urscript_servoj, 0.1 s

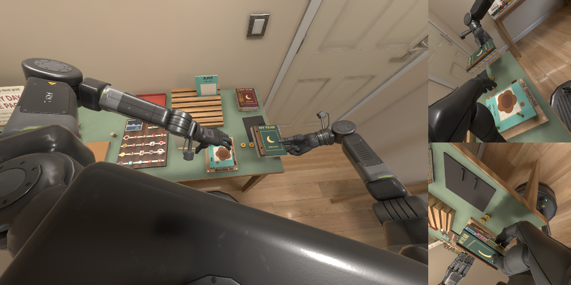R joints 39 40 -49 66 115 -89 76, 410 -167 129, -36 92 13, -5 12 -99, 12, tips 15 37 123, 24 64 125, 7 64 124, -10 43 56, -22 42 51. L joints 78 53 -115 128 42 -35 32, 301 98 110, 0 0 -100, -44 90 1, 96, tips 15 23 117, 21 -117 118, 4 -118 119, -13 -118 115, -28 -115 94. Torso joints 396. Base. Head 17 62. Camera 54 18 669, 45 14 -88, 29 -96 0
servoj([0.6794, 0.7065, -0.8498, 1.1465, 2.0076, -1.5596, 1.3317]) # right
rq_move(223) # right
set_thumb([0.015, 0.037, 0.123]) # right
set_index([0.024, 0.064, 0.125]) # right
set_middle([0.007, 0.064, 0.124]) # right
set_ring([-0.010, 0.043, 0.056]) # right
set_little([-0.022, 0.042, 0.051]) # right
servoj([1.3697, 0.9165, -2.0151, 2.2418, 0.7260, -0.6094, 0.5542]) # left
rq_move(0) # left
set_thumb([0.015, 0.023, 0.117]) # left
set_index([0.021, -0.117, 0.118]) # left
set_middle([0.004, -0.118, 0.119]) # left
set_ring([-0.013, -0.118, 0.115]) # left
set_little([-0.028, -0.115, 0.094]) # left
set_torso([0.396])
set_base([0.000, 0.000, 0.0000])
set_head([0.2953, 1.0805])

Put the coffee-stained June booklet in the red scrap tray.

servoj([0.6778, 0.7067, -0.8493, 1.1492, 2.0099, -1.5590, 1.3317]) # right
rq_move(255) # right
set_thumb([0.017, 0.063, 0.111]) # right
set_index([0.021, 0.048, 0.119]) # right
set_middle([0.005, 0.050, 0.118]) # right
set_ring([-0.011, 0.043, 0.056]) # right
servoj([1.3258, 0.7834, -2.0108, 2.1438, 0.7255, -0.6051, 0.5419]) # left
set_index([0.021, -0.117, 0.117]) # left
set_middle([0.004, -0.118, 0.118]) # left
